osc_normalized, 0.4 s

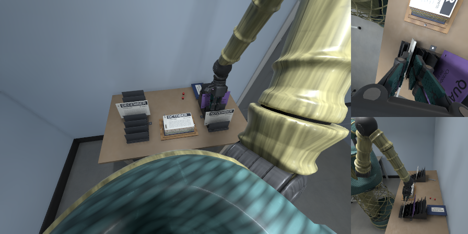R 415 -484 919, -22 9 -97, 91 -34 -24, 13. Base. Head -30 54. Camera 113 -37 1477, 51 -29 -81, -50 -87 0

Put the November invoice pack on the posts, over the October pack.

[-0.047, 0.024, -0.185, 0.000, 0.000, 0.000, 0.77, 0.000, 0.000, 0.000, 0.000, 0.000]
